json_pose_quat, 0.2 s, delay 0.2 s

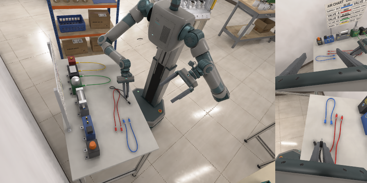R 505 89 90, 24 46 -86, 89 -46 0, 13. L 495 385 427, 76 -27 -60, -40 -91 -11, 128. Base. Camera 1140 617 1153, -53 -36 -76, -70 69 16
{"right": {"position": [0.505, 0.089, 0.090], "rotation": [0.138, -0.824, -0.499, -0.229], "gripper": 0.013}, "left": {"position": [0.495, 0.385, 0.427], "rotation": [0.046, 0.869, -0.209, 0.446], "gripper": 0.128}, "base": [0.000, 0.000, 0.000]}

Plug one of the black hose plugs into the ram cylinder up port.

{"right": {"position": [0.505, 0.089, 0.091], "rotation": [0.134, -0.829, -0.491, -0.232], "gripper": 0.006}}
